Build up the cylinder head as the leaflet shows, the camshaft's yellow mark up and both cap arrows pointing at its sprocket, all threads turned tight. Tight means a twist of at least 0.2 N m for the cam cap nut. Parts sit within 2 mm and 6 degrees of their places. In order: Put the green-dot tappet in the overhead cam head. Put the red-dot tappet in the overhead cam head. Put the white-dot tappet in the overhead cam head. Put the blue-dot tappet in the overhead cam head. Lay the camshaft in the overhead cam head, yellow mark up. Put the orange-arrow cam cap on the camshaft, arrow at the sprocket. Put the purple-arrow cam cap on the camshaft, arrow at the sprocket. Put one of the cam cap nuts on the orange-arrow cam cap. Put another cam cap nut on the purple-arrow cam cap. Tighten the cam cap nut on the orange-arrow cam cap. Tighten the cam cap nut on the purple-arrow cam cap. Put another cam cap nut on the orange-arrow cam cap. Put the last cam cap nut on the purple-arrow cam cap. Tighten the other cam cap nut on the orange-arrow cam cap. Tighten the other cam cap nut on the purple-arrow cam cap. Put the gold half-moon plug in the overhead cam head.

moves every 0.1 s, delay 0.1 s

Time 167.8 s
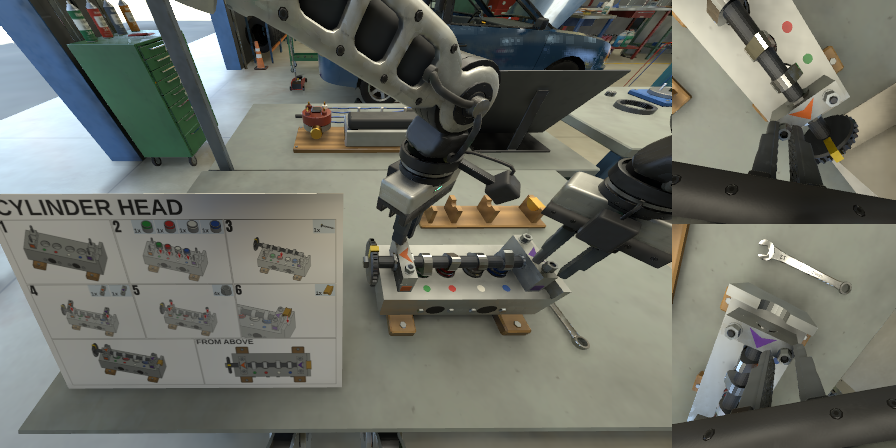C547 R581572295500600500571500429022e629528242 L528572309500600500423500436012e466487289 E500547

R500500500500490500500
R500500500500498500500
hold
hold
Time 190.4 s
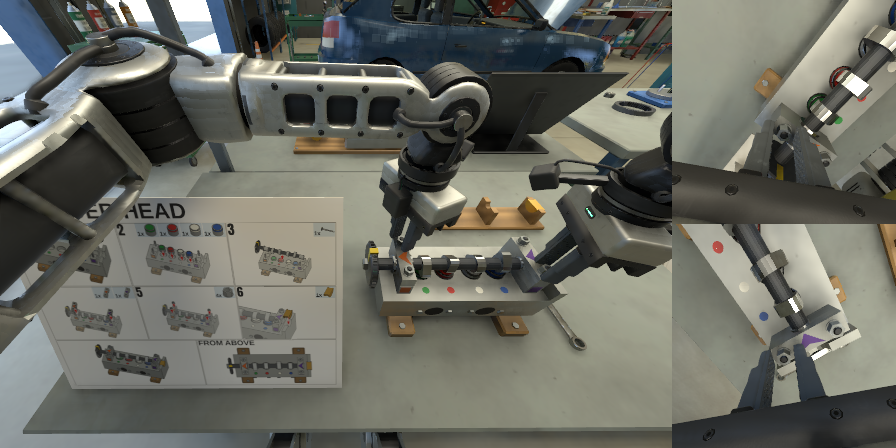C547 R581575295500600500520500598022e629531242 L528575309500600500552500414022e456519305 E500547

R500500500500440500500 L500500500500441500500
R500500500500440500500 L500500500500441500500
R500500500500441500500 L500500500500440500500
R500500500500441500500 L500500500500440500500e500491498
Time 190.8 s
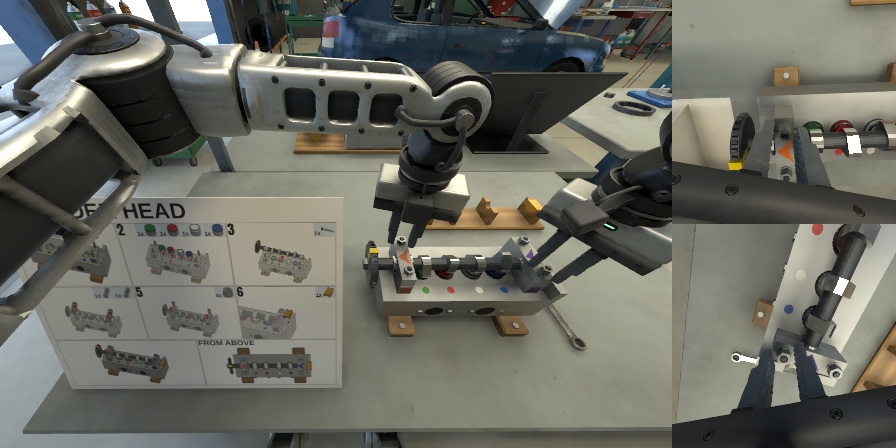C547 R581575295500600500430500571022e629532242 L528575309500600500600500495022e456516304 E500547

R500500500500440500500 L500500500500441500500
R500500500500440500500 L500500500500441499500
R500500500500441500500 L500500500500441500500
R500500500500441500500 L500500500500441500500
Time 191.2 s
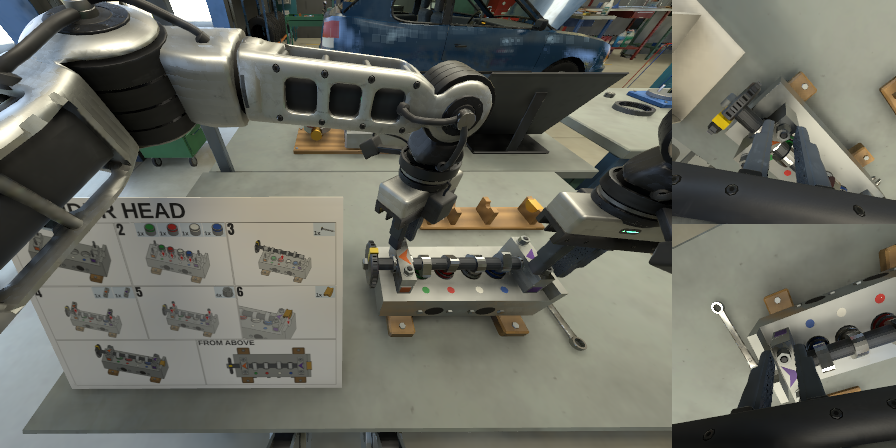C547 R581575295500600499400500503022e629532243 L528575309500600500576500565022e457513304 E500547

R500500500500441500500 L500500500500441500500
R500500500500441500500 L499500500500440500500
R500500500500441500500 L500500500500440500500e502487496
R500500500500440501500 L500500500500441500500
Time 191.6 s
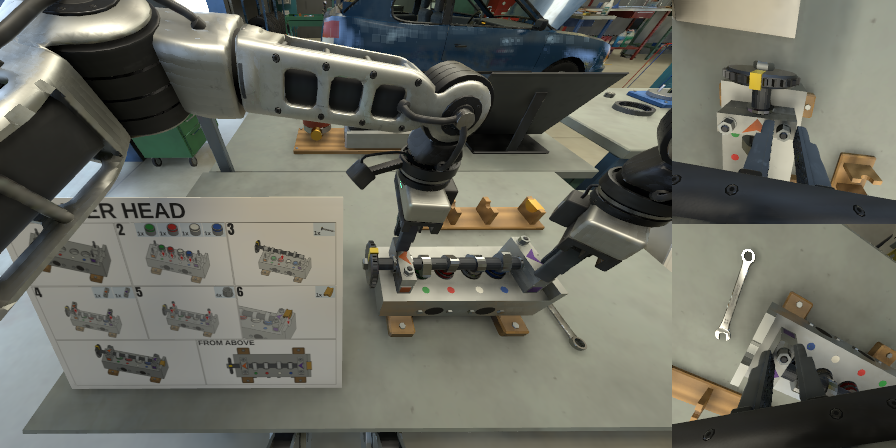C547 R581575295501600500442500419022e629532243 L528575309500600500487500599022e457509302 E500547

R500500500500440501500 L500500500500441500500
R500500500500441500500 L500500500500441500500
R500500500500441500500 L500500500500441500500
R500500500500441500500 L500499499500441500500
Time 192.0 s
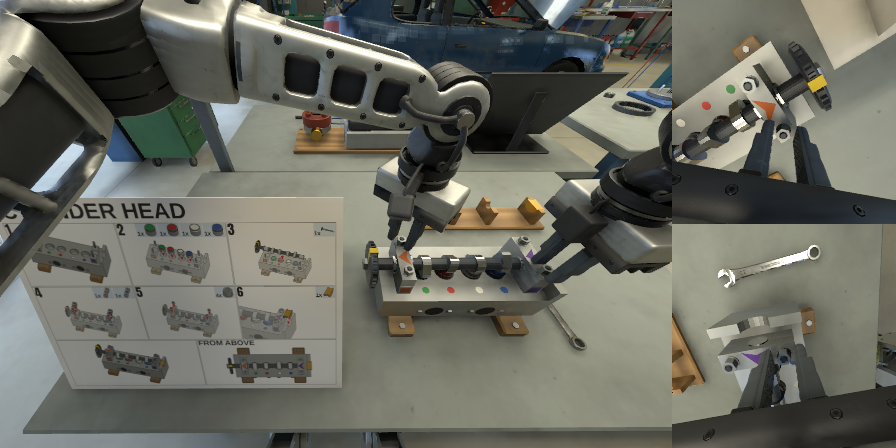C547 R581575294500600500525500403022e629532243 L528575309500600500416500554022e458504301 E500547

R500500501500441500500 L500500500500440500500
R500500500500440500500e501497499 L501500500500440500500
R500500500500440500500 L500500500500441500500
R500500500500445500478 L500500500500445500478
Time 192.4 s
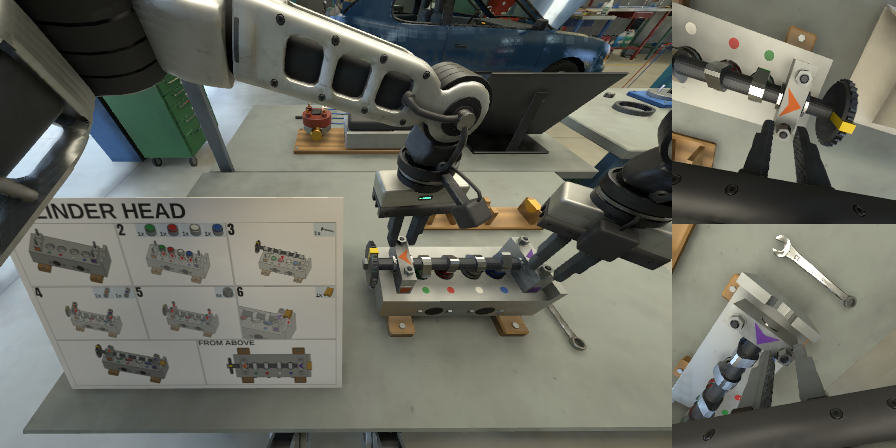C547 R581575295500600500590500457022e629532242 L528575309500600500405500470022e460499298 E500547

R500500500500465500500 L500500500500465500500
R500500500500487500500 L500500500500487501500
R500500500500498500500 L500500500500498500500
R500500500500504500500 L500500500500504500500
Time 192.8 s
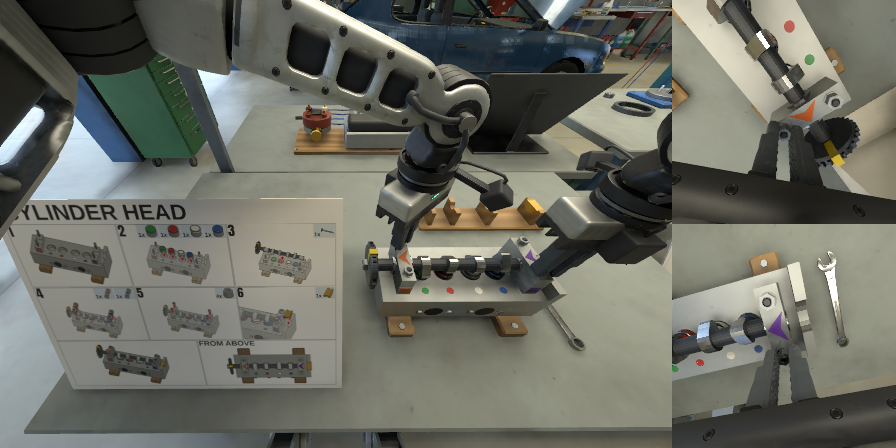C547 R581575295500600500600500498013e629532242 L528576309500600500425500434012e461497297 E500547

R500500500500524500500 L500500500500525500500
R500500500500546500500 L500500500500547500500
R500500500500557500500 L500500500500557500500
R500500500500559500500 L500500500500559500500
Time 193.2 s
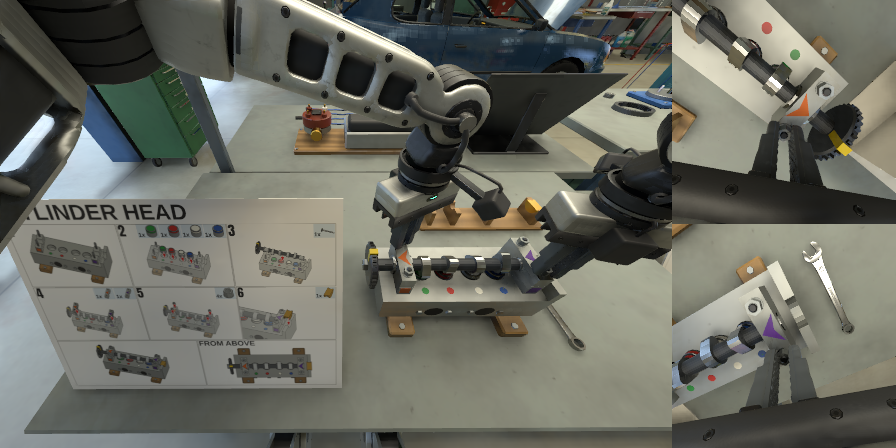C547 R581576295500600500594500465012e629532242 L528576309500600500407500463012e460500299 E500547

R500500500500560500500 L500500500500560500500
R500500500500560500500 L500500500500560500500
R500500500500559500500 L500500500500559500500
R500500500500559500500 L500500500500559500500
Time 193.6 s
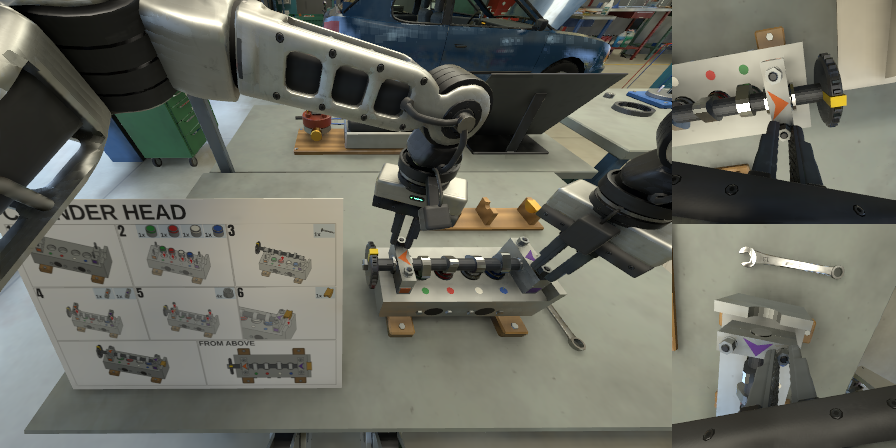C547 R581576295500600500522500403012e629532242 L528576309500600500418500557012e458507302 E500547

R500500500500559500500 L500500500500560500500
R500500500500560500500 L500500500500560500500
R500500500500560500500 L499500500500560500500
R500500500500559500500 L499500500500559500500
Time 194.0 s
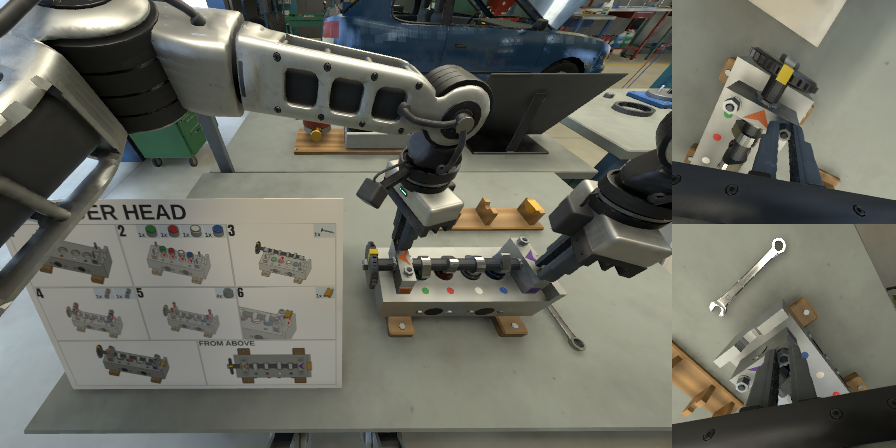C547 R581576295500600500449500414012e629533243 L528576309500600500481500598012e457510303 E500547

R500500500500559500500 L499500500500559500500e499505501
R500500500500559500500e501497500 L500500500500560501500
R500500500500560500500 L500500500500560501500
R500500500500560500500 L500500500500560500500
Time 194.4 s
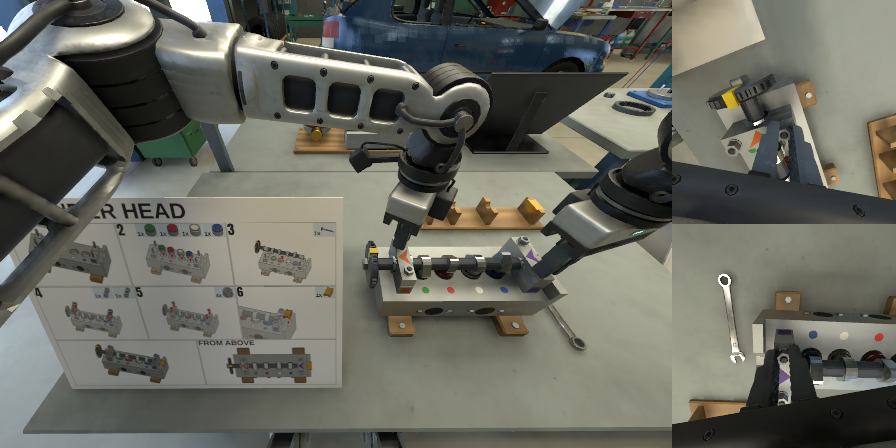C547 R581575295500600500401500484012e629532243 L528575309500600500563500578012e457513304 E500547

R500500500500559500500 L500500500500560500500
R500500500500559500500 L500500500500560500500
R500500500500559500500 L500500500500559500500
R500500500500559500500 L500500500500559500500
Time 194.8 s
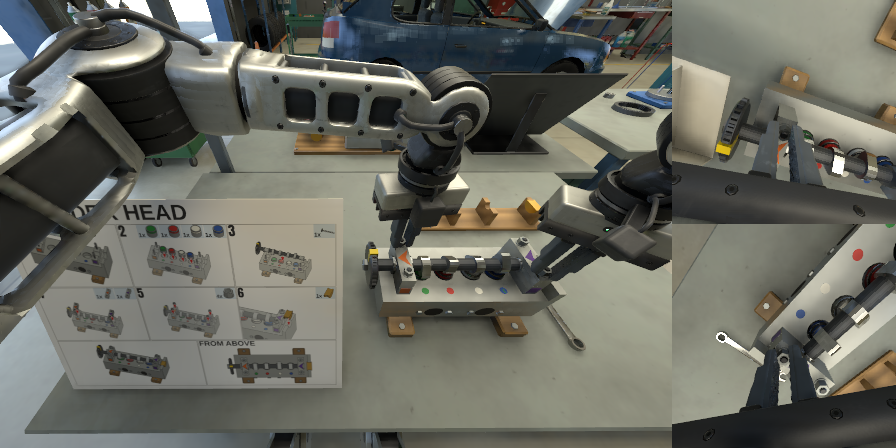C547 R581576295500600500432500573012e629532242 L528576309500600500599500490012e456517305 E500547

R500500500500559500500 L500500500500560500500
R500500500500560500500 L500500500500557500500
R500500500500560500500 L500500500500536500500
R500500500500556500500 L500500500500514501500
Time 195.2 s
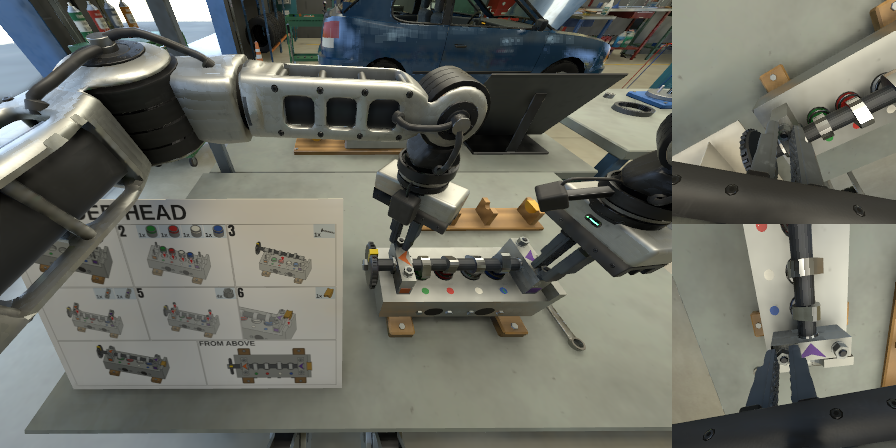C547 R581576295500600500512500599013e629532242 L528576309501600500561500421014e456519305 E500547

R500500500499536500500
L500500500500500500500
hold
hold
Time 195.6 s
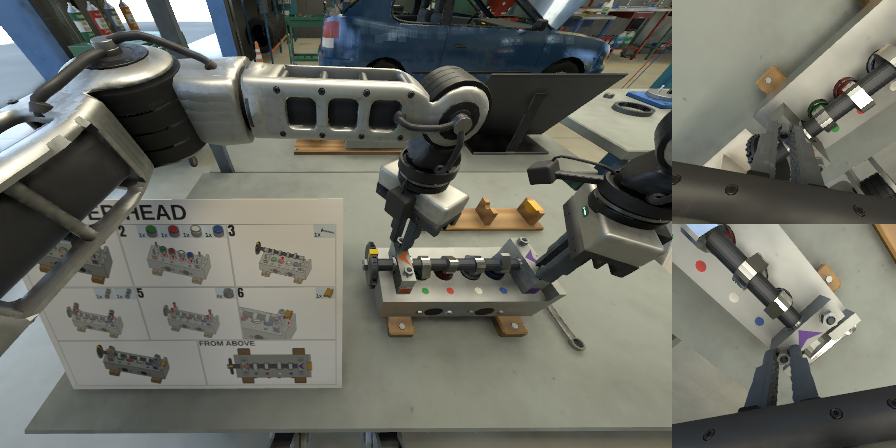C547 R581576295500600500551500586014e629533243 L528576309500600500557500418014e456519305 E500547

R500500500500500500510 L500500500500500500510
R500500500500500500508 L500500500500500500508
hold
hold
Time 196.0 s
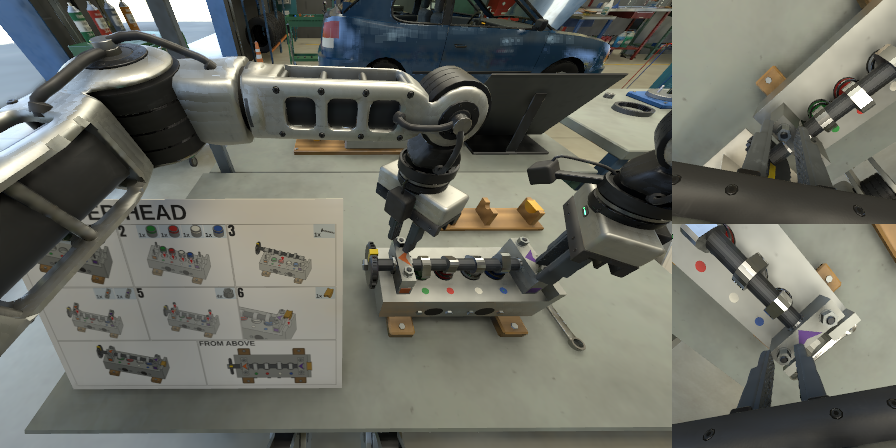C547 R581576295500600500551500586022e629533243 L528576309500600500557500418022e456519305 E500547

hold
hold
R502490502500498500500 L498489500500499500500
R506481507500493500512 L494476500500498500528
R515484518501480500500 L483464501500495500500
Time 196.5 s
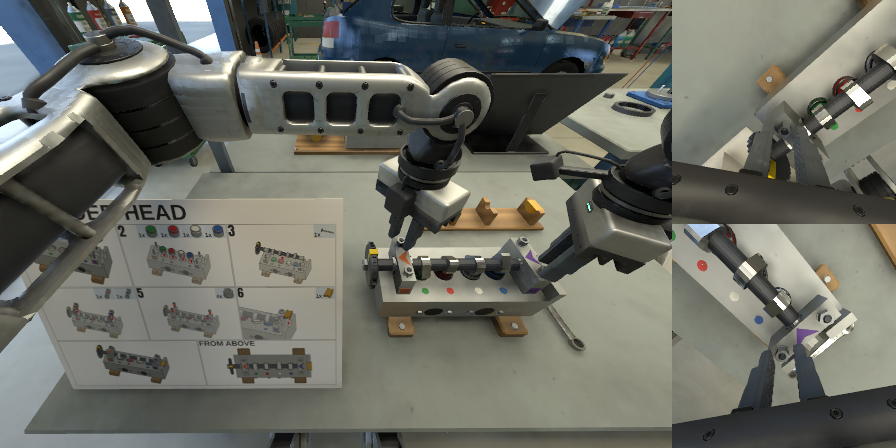C547 R582572296500600500548500588029e629533244 L527571309500600500558500419042e455517305 E500547

R524494529500467500500 L471457501500491500500
R531505537500459500500 L463453501500489500500
R534511540500455500500 L460453501500488500500
R536515541500454500500 L458455501499487500500
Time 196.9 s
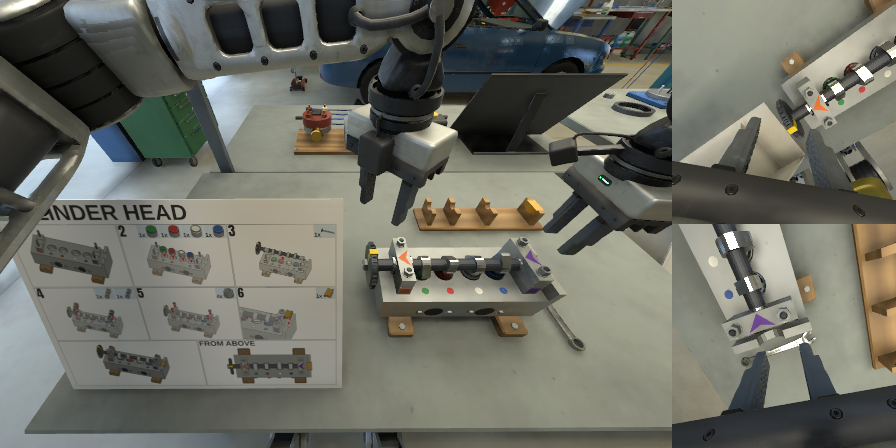C547 R592572308499600500502500600034e628534247 L515554310501600501568500427050e445510304 E500547

R536517542501453499500 L455459501499487500500
R536517542501453499500 L448472501500485501500e454479483
R536517542501453499500 L442484501500482501500e447482478
R536517542501453499500 L438493501499481500500e445494477
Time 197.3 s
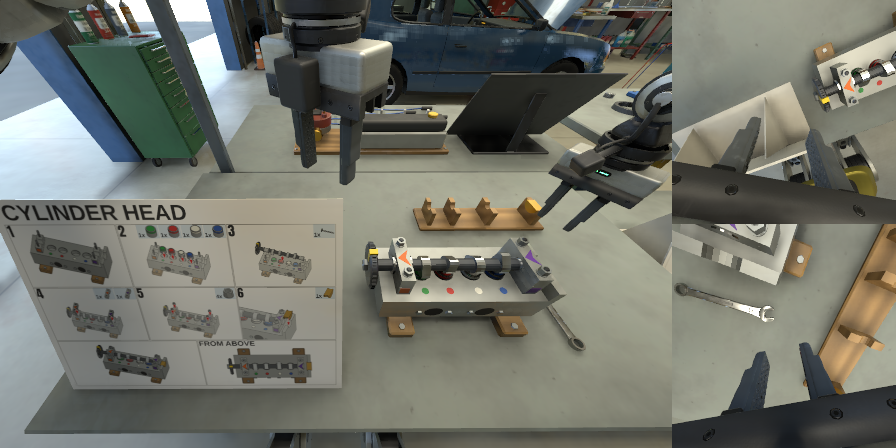C547 R607578325499600499438500579034e625539256 L494540310500600501582500443050e428501299 E500547

R535517541501454499500 L438498502499481500500e447505477
R533515539501456499500 L438499502499481501500e450509474
R530514535501461499500 L438499501499482501500e453510471
R523511527501470499500 L437499501500482501500e456512468
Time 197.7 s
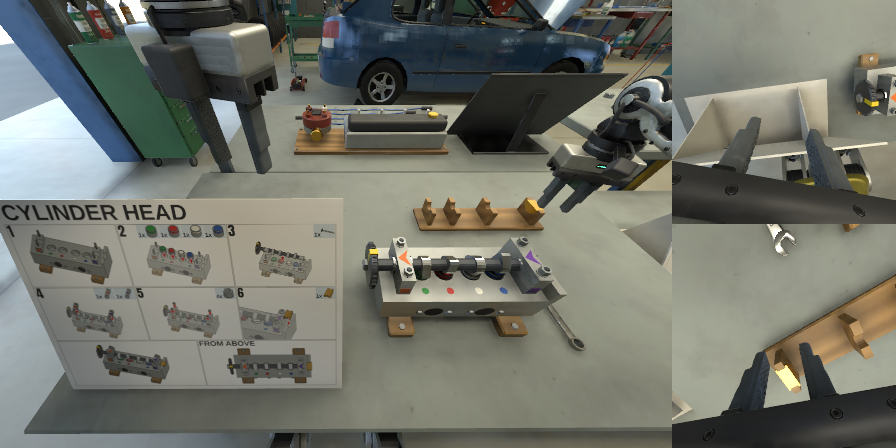C547 R622585342499600499403500525034e618542270 L468538311501600500595500468050e405501289 E500547

R515507518501480499500 L437499502500481501500e460514467
R508503509501490499500 L438499502500481501500e465514466
L439499501500481500500e470514466
L440499501500482500500e475515468
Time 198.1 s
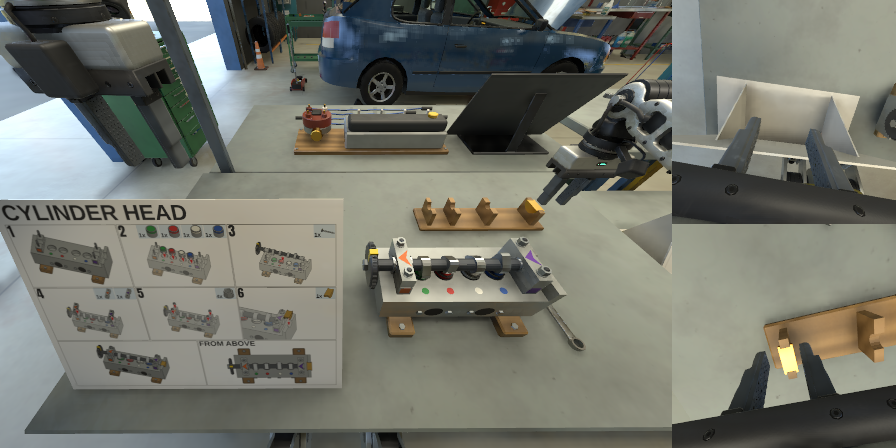C547 R627588348500600500400500500034e612541278 L438538312501600501600499498050e384509271 E500547

L443499501499483501500e480514472
L455500502499487501500e487509479
L470500501500491501500
L485499501
